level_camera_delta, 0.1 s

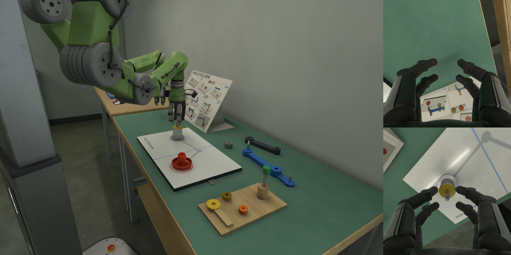R -58 349 954, 0 100 0, -20 0 -98, 34, tips 19 -25 147, 18 25 147, -18 26 146, -18 -25 147. L -183 362 1294, 1 100 0, 2 0 100, 38, tips 18 27 147, 18 -27 147, -18 -27 147, -18 27 147. Base. Camera 461, 1 38 93, 100 -2 0

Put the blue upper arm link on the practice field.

R500476499500500500504t500499500i500502500m500501500r500498500 L500500500500500500499i500500500m500500500r500500500 B500500500
